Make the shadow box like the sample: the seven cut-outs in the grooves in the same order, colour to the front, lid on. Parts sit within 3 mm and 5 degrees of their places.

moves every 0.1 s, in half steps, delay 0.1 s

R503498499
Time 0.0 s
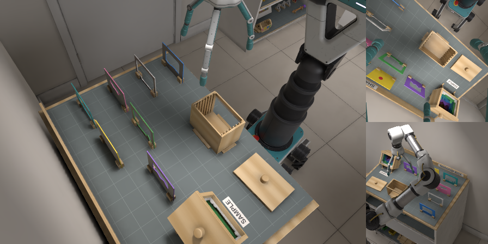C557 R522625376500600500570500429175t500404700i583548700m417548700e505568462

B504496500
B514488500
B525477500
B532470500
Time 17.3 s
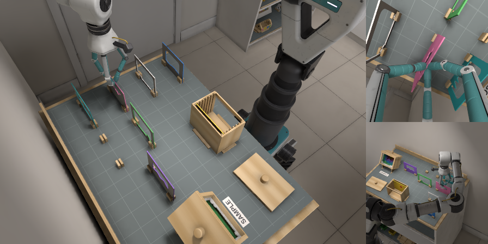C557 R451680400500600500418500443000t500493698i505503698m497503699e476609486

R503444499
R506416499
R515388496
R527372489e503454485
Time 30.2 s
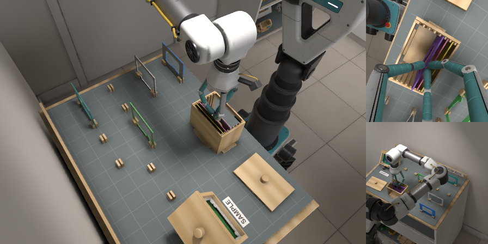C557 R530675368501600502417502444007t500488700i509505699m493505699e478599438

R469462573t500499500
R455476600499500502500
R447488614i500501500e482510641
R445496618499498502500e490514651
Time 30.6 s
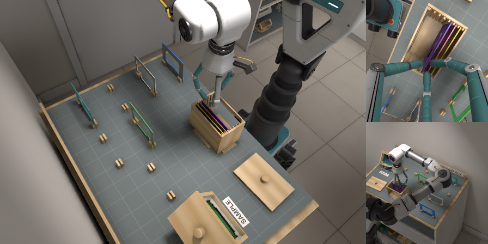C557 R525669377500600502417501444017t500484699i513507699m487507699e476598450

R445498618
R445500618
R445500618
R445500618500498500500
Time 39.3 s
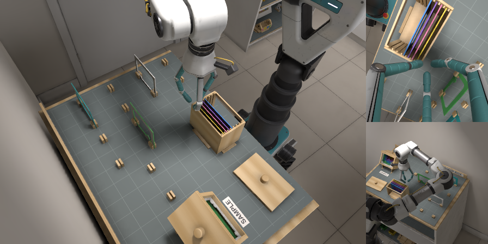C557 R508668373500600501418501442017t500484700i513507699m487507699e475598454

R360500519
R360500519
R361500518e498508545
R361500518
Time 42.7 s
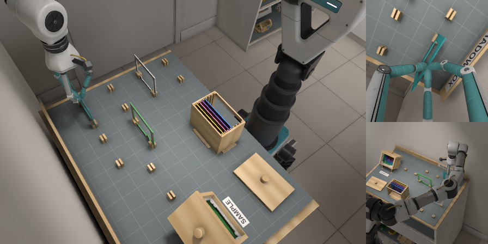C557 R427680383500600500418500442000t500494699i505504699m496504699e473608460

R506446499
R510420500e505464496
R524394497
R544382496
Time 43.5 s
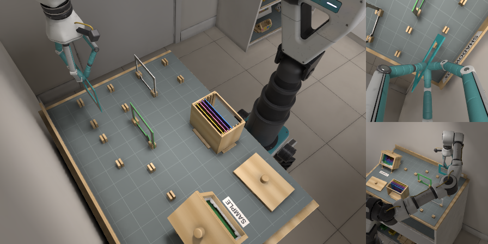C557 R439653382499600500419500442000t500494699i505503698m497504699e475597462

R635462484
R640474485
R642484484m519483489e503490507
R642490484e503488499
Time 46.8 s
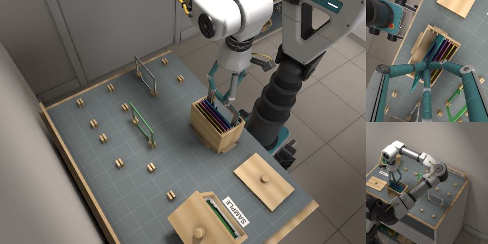C557 R534667371500600501418500443000t500493699i505502698m496502699e479593439

R504558501e494530498
R504530501e496516502
hold
hold
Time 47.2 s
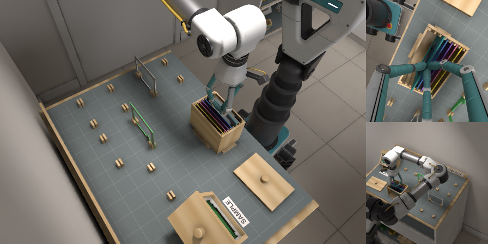C557 R534675371500600501418500443000t500493699i505502698m496502699e478596438

hold
R503502499t500516494i489488494m512488494
R503506499t500505498i496496498m504495498
Rt500499500i501500500m499500500
Rt500499500i501501500m499500500
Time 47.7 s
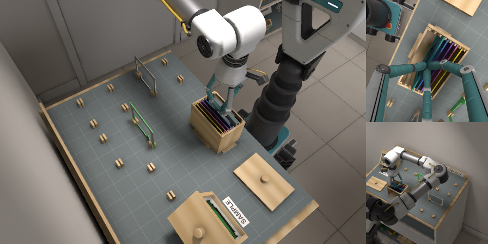C557 R534676371500600500418500443000t500492699i505503699m496503699e478596438

R503494499t500499500i502501500m498501500
R503488499t500498500i502501500
R496472499t500495500i505502500m493503500
R484460499t500494500i505503500m493503500
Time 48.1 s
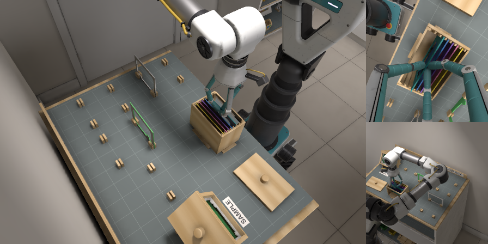C557 R534676371500600500418500443004t500490700i507504699m494504699e478596438

R447458495t500497500
R408466492500498500500i502502501
R376480489m499501500
R362492489e487512561
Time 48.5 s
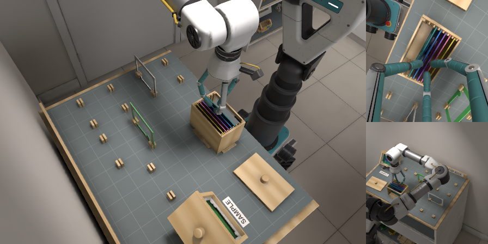C557 R527670370500600500418500443016t500485700i512507699m487507699e477595443

R360498488
R358500487
R358500487499498502500
R360506488
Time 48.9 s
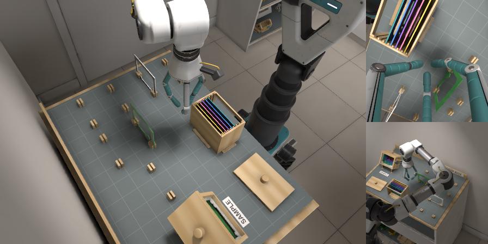C557 R503669368501600500418501442017t500485699i513508700m487508699e475597452

R370524487
R388542490
R424554494
R461554497
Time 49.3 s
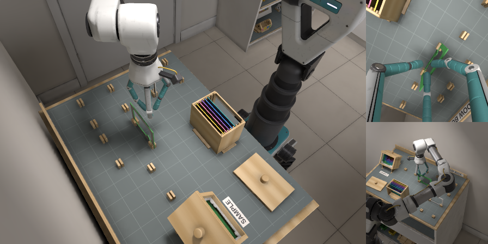C557 R478674366501600500419501441017t500485699i513508700m487508699e474602454

R491538499
hold
hold
hold
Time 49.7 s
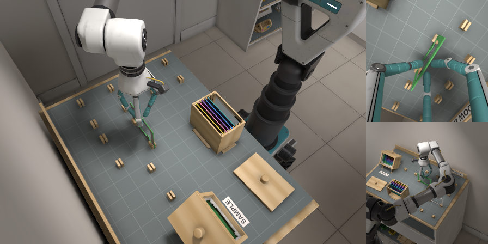C557 R475680365500600500419500441017t500485699i513508700m487508699e474605454

hold
Rt500505500i495497500m504498500
R502496501
Rt500505500i495497500m504498500
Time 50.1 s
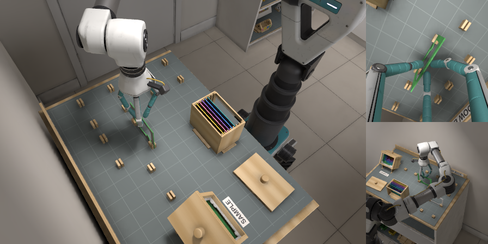C557 R475680365500600500419500441010t500489700i509506700m490506699e474605454

Rt500505500i495497500m504498500
Rt500505500i495497500m504498500
R503498499t500501500i495497499m504498500
Rt500502499i498498499m500499500
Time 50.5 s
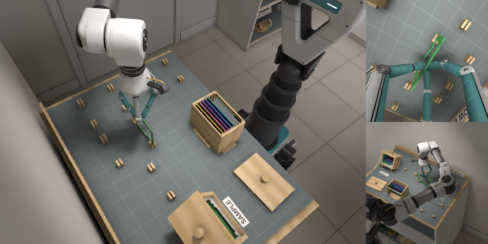C557 R475680365500600500419500441003t500492700i506504700m493505700e474605455

Rt500509496i490493495m508494496
Rt500516494i481488491m517490492
Rt500520492i475485487m523486488
Ri477485487
R503494499
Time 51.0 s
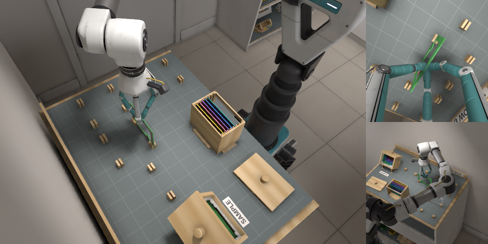C557 R475680365500600500419500441000t500494699i503504699m495504698e474605455

R503488499
R503478499e502488501
R504460501
R504432501
R516408501
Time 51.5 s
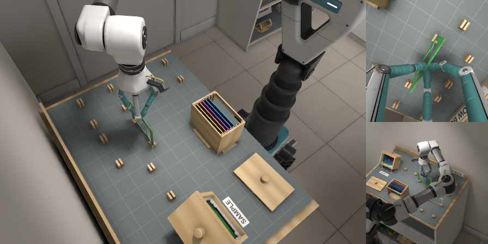C557 R475676365500600500419500441000t500494699i503504699m495504698e474602455

R532386503
R560384505
R586392509e511452498
R610414513e511456498
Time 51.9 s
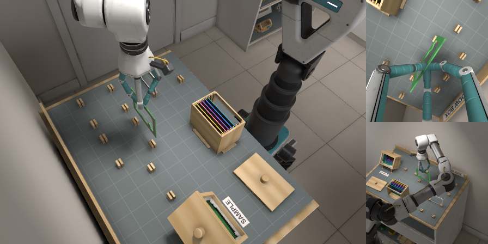C557 R479661366500600500419500441000t500494699i503504699m495504698e475596455

R625436514e511462495
R635456516e511468488
R641470515
R642482516
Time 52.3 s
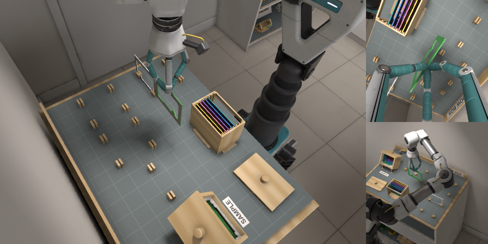C557 R498649368499600500419499441000t500494699i503504699m495504698e477589453

R642490516
R639498517
R631504515e515480461
R609512512
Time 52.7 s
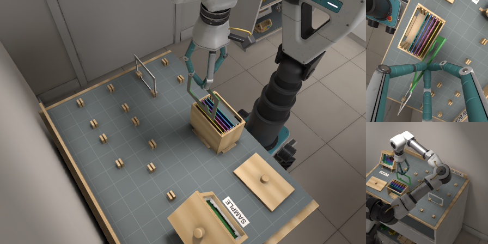C557 R524647371499600500419499441000t500494699i503504699m495504698e480584445

R576520509
R545520505
hold
hold
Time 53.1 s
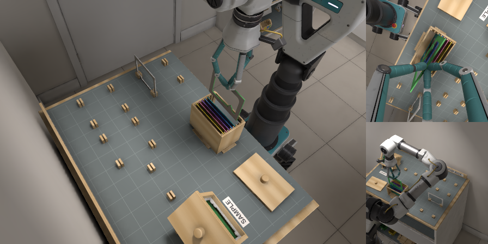C557 R536649372499600500419499441000t500494699i503504699m495504698e482582442

hold
Ri478484488
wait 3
R503504499498500499500
R503512499
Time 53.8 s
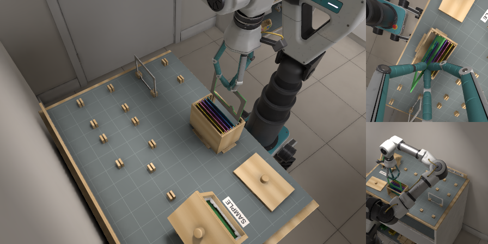C557 R537650372500600500419500441000t500494699i503503699m495503698e482583441

R503518499498498499500
R503522499
R503532499
R503548499
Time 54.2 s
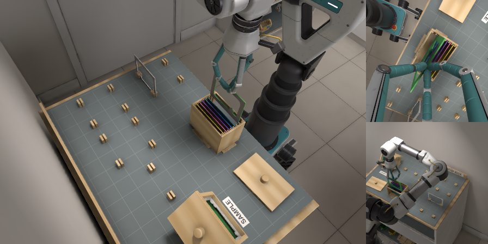C557 R537653372501600499419500441000t500494699i503503699m495503698e481585442

R503568499e490530500
R503584499
R504592501
R504588501
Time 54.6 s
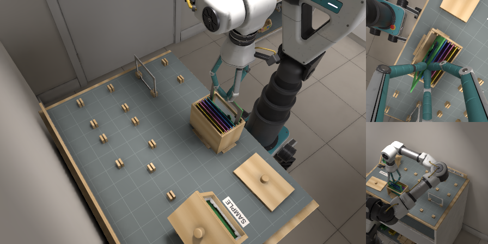C557 R537665372501600499419500441000t500494699i503503699m495503698e479591440

R504562501
hold
hold
hold
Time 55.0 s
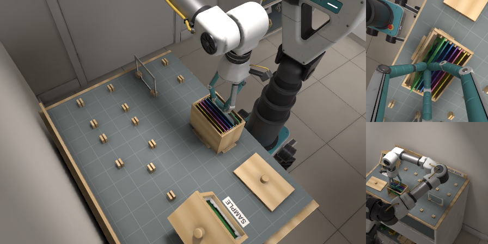C557 R537675372501600499419500441000t500494699i503503699m495503698e478595439

hold
R500502500t500510496i489492494m511493495
R503506499t500501500i500500501m500500501
R503506499t500499500i501500500m499500500
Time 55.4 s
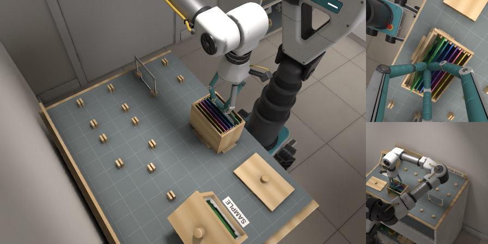C557 R537675372501600499419500441000t500493699i504504699m495504699e478595439

Rt500498500i501500500m499500500
R503496499t500498499i501501499m498500499
R502490501t500498500i502501500m498501500
R499474502t500494500i509504500m495503500
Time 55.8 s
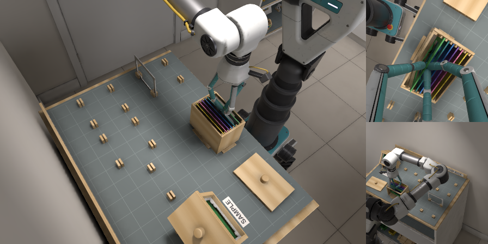C557 R537676372501600499419500441004t500490699i505505699m493505699e478596439

R492460509m495503500
R465456526t500497500i506502500m496502500e489484561
R434462549500502500500
R409476568
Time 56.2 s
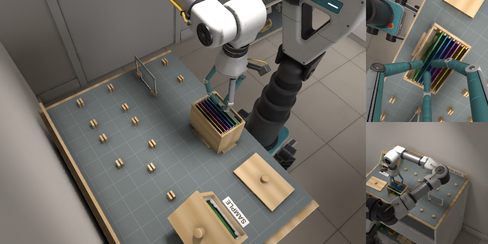C557 R532670376501600499419500441017t500485699i514508700m487508699e477593447

R395490578
R392498578
R392500578e501524632
R394500579503502502500
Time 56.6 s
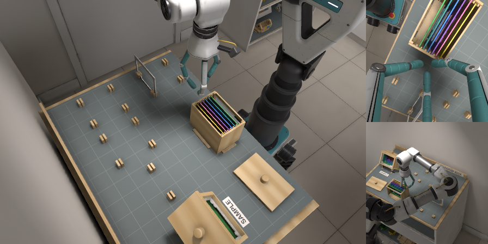C557 R516669387501600498419500441017t500485699i514508700m487508699e475597464

R392500578
R392500578
R390502577
R392502578
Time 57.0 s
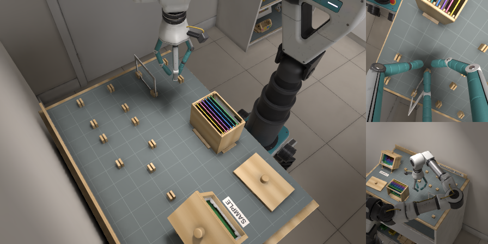C557 R495669402501600499418501442017t500485699i514508700m487508699e477602489

R396506576501502503500
R405524570
R419544561
R445554540
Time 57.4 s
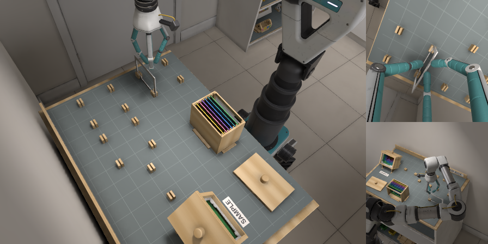C557 R478673414501600499418500443017t500485699i514508700m487508699e481608503

R472552519e508514523
R494534505
R503516499
hold
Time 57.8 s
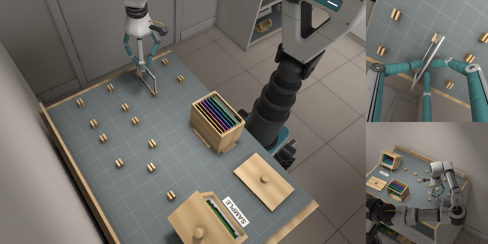C557 R474680417500600500418500443017t500485699i514508700m487508699e482609505

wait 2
Rt500502500i498499500m501499500
Rt500504500i496497500m503498500
Rt500504500i496497500
R504496498t500504500i496497500m503498501
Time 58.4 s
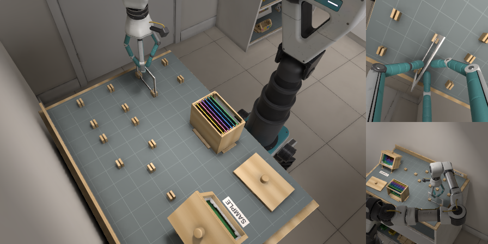C557 R474680417500600500418500443013t500487699i512507700m488507699e482609505

Rt500504500i495498500m503498500
Rt500504500i495498500m504498500
Rt500499500i495497500m504497500
R504498501t500499500i500499500m504497500
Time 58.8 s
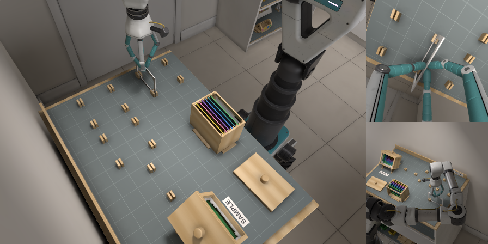C557 R474680417500600500418500443004t500491700i507504700m492505699e482609505

Rm504497500
Rt500506498i494496497m505497497
Rt500513495i484491493m513492493
Rt500519492i476486488m521488488
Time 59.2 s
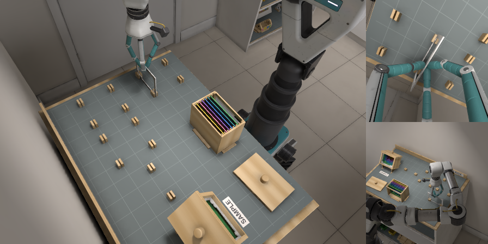C557 R474680417500600500418500443002t500490700i506503700m495503700e482609505

Rt500519492i475486487m523487488
R503496499
R503492499m522487489
R503486499
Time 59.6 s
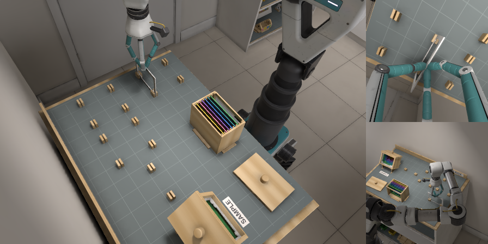C557 R474680417500600500418500443000t500493698i504503699m496503698e482609505

R503474499
R503452499
R506428499
R516402491
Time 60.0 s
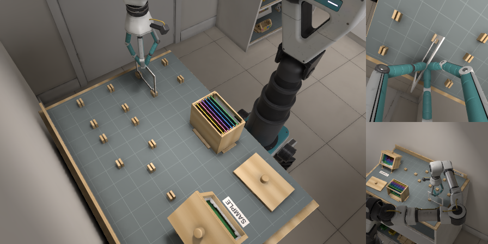C557 R474677417500600500418500443000t500493698i504503699m496503698e482609505

R530390482e495466479
R552390468e491456464
R571402454
R590420444
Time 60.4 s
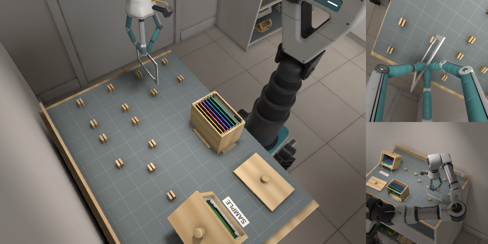C557 R477660414500600499418500443000t500493698i504503699m496503698e481603502

R601438436
R608456432
R610470430e488462416
R613482428e491460411
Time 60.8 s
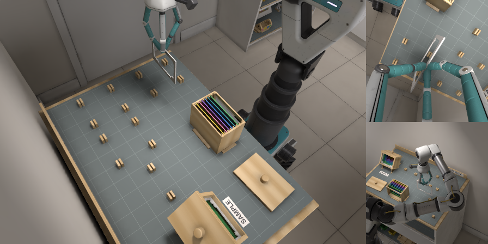C557 R493649404499600500418499443000t500493698i504503699m496503698e478596489

R613490428e495460409
R613494428500498500500e498464401
R615498429e504466396
R613498428e509468392
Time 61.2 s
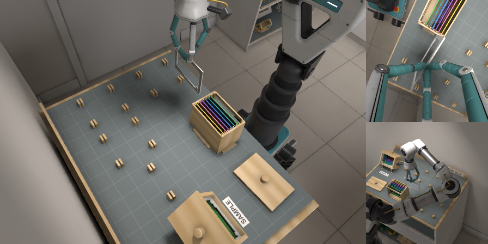C557 R511647392499600500418500443000t500493698i504503699m496503698e477588472

R613500428e515470391
R606502432e518476398
R594508441e520482409
R570516456e514494434
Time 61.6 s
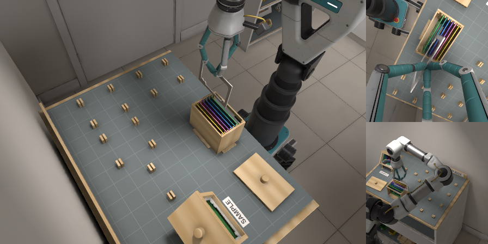C557 R530647380499600500419499442000t500493698i504503699m496503698e480582452

R545522473e507500461
R522518489e500508486
Re497506501
hold
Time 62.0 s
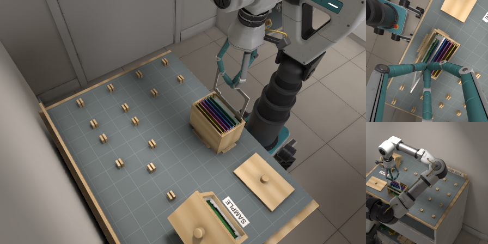C557 R539650374499600500418500442000t500493698i504503699m496503698e483580442

hold
R503502499496500499500
R503508499494500498500
R502514501494500498500
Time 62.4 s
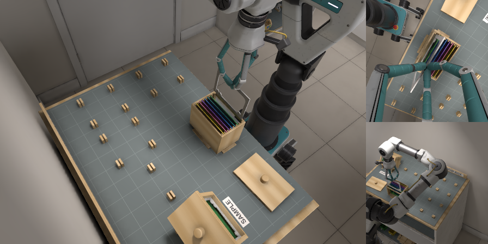C557 R539651374500600500418499442000t500493698i504503699m496503698e482581442

R502520501
R503532499
R503548499
R503570499
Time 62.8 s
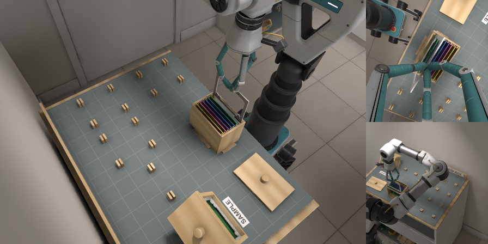C557 R539655374501600497418499442000t500493698i504503699m496503698e481584443

R503586499e487542494
R503592499e486544495
R503584499e488540496
R504556501e492530497
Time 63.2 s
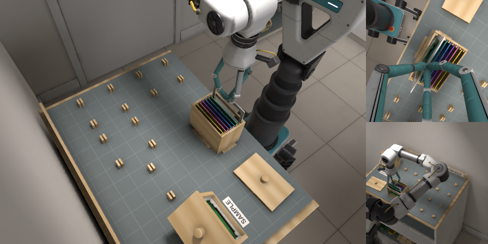C557 R539667374501600497418499442000t500493698i504503699m496503698e479589441

Re496512502
R504506501
hold
hold
